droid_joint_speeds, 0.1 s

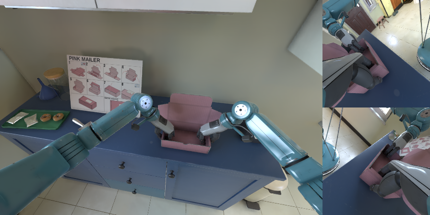R joints 53 24 -46 73 74 -79 -61, 517 -132 820, 0 -9 -100, 0 100 -9, 3, tips 15 38 123, 20 56 124, 4 56 124. L joints 52 18 -47 76 67 -78 -53, 501 68 819, 0 8 -100, -1 100 8, 3, tips 15 -39 123, 20 -57 125, 4 -58 123. Torso joints 302. Base. Head 10 44. Camera 150 15 1361, 71 13 -69, 18 -98 0

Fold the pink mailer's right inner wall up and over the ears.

[0.00, 0.00, 0.00, 0.01, 0.00, 0.00, 0.01, 0.97, -0.005, -0.059, 0.017, 0.000, 0.041, 0.013, -0.001, 0.020, 0.005, 0.00, 0.00, 0.00, 0.01, 0.00, 0.00, 0.01, 0.96, 0.000, 0.058, 0.021, -0.001, -0.035, 0.010, 0.000, -0.021, 0.006, 0.000, 0.000, 0.000, 0.00, 0.00, 0.00]
